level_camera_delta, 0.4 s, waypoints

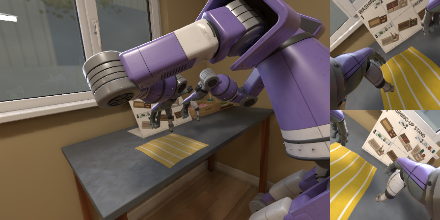R 116 222 802, 0 100 1, -66 -1 75, 76, tips 15 1 124, 21 92 126, 4 92 125, -13 93 122. L -23 222 681, 0 100 1, 66 1 -75, 76, tips 15 -1 125, 21 -92 126, 4 -92 126, -12 -93 121. Base. Camera 329, -2 21 98, 100 8 0

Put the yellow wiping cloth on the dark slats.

R500500500500500500499t500500500i500500500m500500500r500499500 L500500500500500500499t500500500i500500500m500500500r500500501 B498537502
